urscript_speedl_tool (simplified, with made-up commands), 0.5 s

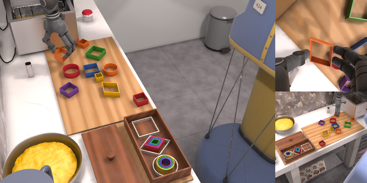R -360 865 1254, 3 100 0, 93 -3 -36, 54, tips 0 -38 176, 15 38 178, -15 38 178. Base. Camera 958, 0 67 75, 100 0 0

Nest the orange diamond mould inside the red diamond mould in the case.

speedl(in_tool([-0.117, 0.197, -0.016, -0.03, 0.04, -0.59]), a=5)
rq_move(191)
set_thumb([0.000, 0.000, 0.000])
set_index([0.000, 0.000, 0.000])
set_middle([0.000, 0.000, 0.000])
set_base([0.000, 0.000, 0.000])
